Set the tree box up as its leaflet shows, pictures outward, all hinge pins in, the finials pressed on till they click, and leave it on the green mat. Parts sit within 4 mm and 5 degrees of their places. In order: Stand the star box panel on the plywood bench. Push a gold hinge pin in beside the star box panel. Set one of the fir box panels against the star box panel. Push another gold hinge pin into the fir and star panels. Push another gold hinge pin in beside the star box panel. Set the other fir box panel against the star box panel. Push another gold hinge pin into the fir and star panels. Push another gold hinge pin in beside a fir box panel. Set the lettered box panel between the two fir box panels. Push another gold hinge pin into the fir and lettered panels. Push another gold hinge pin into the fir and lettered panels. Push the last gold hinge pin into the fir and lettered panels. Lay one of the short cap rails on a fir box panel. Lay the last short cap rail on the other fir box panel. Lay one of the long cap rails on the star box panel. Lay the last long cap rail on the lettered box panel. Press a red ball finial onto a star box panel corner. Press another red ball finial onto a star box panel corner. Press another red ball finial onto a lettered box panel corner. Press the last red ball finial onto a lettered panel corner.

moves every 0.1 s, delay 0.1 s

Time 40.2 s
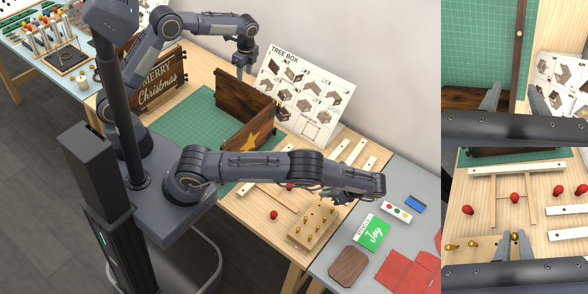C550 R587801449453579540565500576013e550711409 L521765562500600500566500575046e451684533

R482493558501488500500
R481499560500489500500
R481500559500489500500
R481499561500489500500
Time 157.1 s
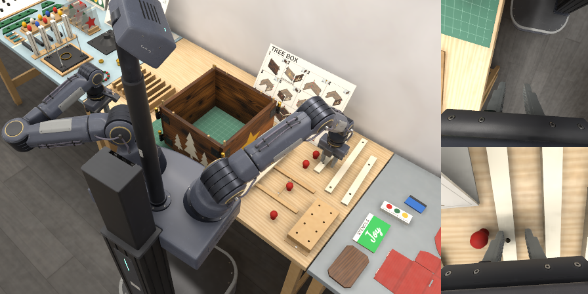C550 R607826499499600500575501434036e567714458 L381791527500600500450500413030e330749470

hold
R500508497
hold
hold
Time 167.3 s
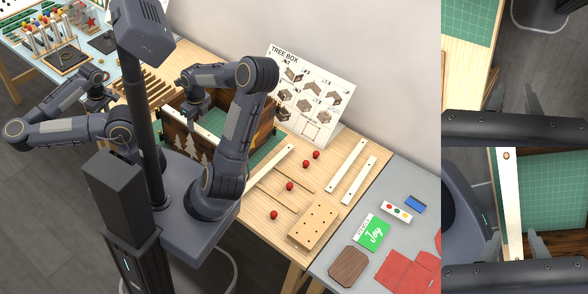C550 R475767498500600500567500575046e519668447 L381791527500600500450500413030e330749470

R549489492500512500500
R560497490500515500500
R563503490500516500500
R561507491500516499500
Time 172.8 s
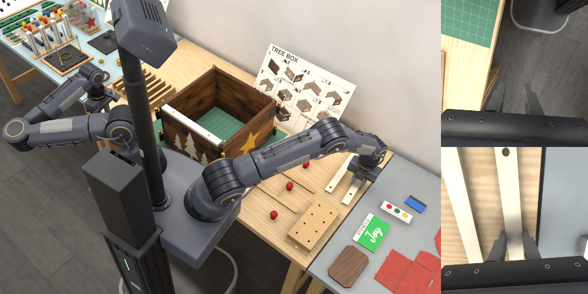C550 R631828473500600500579500439026e575722444 L382791527500600500450500413030e330749470

hold
hold
hold
R500485499
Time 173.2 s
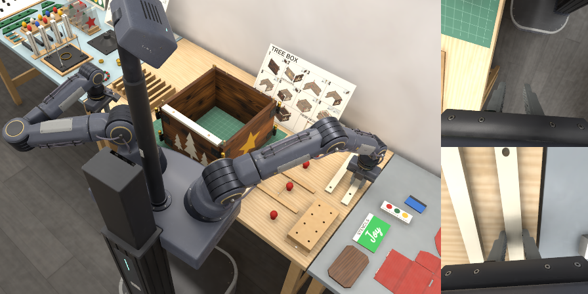C550 R631828473500600500579500439026e575722445 L382791527500600500450500413030e330749470

R499471500
R494458505500497500500
R486455511500492500500
R479451518500488500500
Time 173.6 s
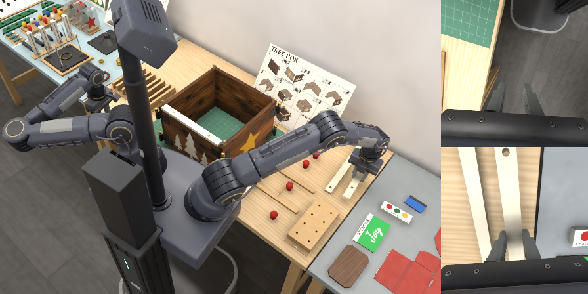C550 R630815475500600500581500442026e573715444 L382791527500600500450500413030e330749470

R473450523500485500500
R470447526500483500500
R471447526500482500500
R471448525500482501500
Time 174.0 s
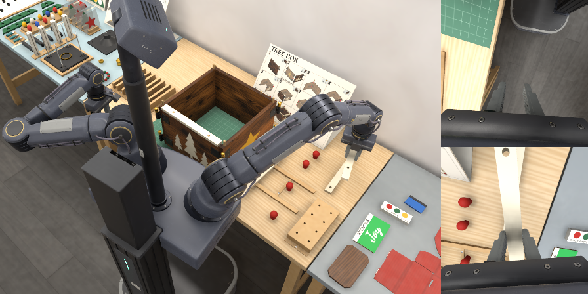C550 R619794485501600500592499462026e565699444 L381791527500600500450500413030e330749470

R470449525500483501500
R469452527500483500500
R466456531500482500500
R461465534500481500500
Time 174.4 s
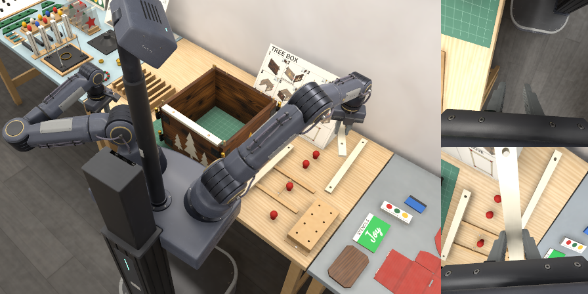C550 R606773497500600500599500487026e556688443 L381791527500600500450500413030e330749470

R458474537500481500500
R454484541500481501500
R453492542500483501500
R453497542500483500500
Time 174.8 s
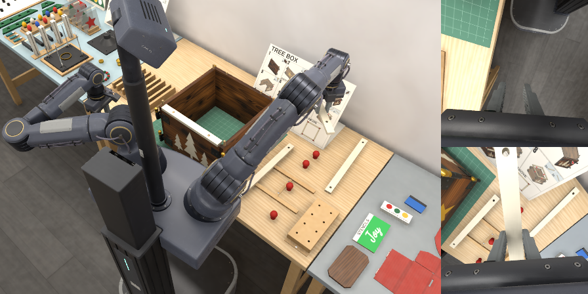C550 R588763514500600500599500515026e549684448 L381791527500600500450500413030e330749470

R453499541500483500500
R452500543501483500500
R452500543501483500500
R453499542501483500500
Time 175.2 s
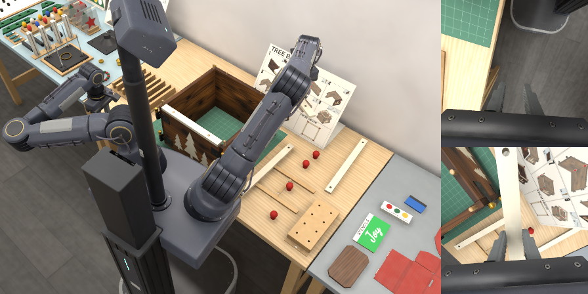C550 R568763532500600500592500539026e544686459 L381791527500600500450500413030e330749470

R453499542500483500500
R454499541500483500500
R453500541501483501500
R456500539501484500500
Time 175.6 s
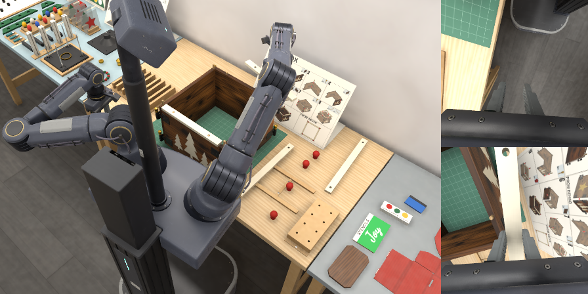C550 R548763551500600499579500561026e536692473 L381791527500600500450500413030e330749470

R460501534500486500500
R470505520500490500500
R482509505501495500500
R493506498
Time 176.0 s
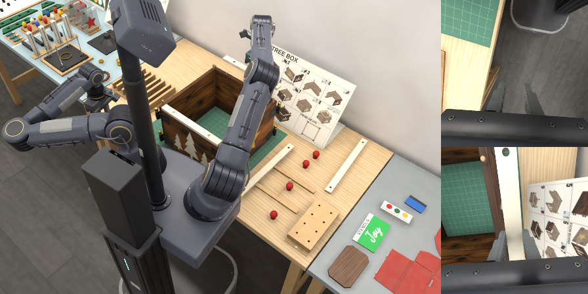C550 R533765563500600499567500574026e527700485 L381791528500600500450500413030e330749470

R497502498
hold
hold
R501499498
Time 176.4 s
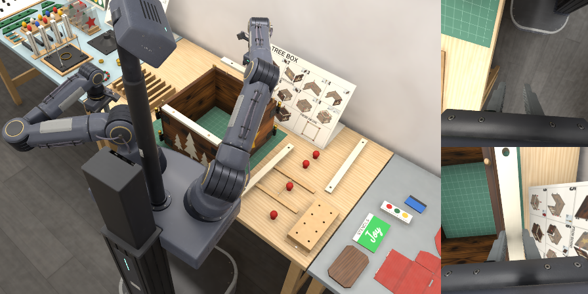C550 R531766563500600500567500575026e527700485 L381791527500600500450500413030e330749470

hold
R497499494
R490500487
R487503484
R488506486
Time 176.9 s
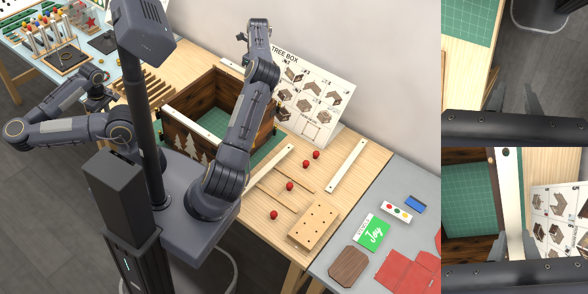C550 R530766561500600500567500574026e527697483 L381791527500600500450500413030e330749470

R493507491
R498506495
R500507498
R501509499
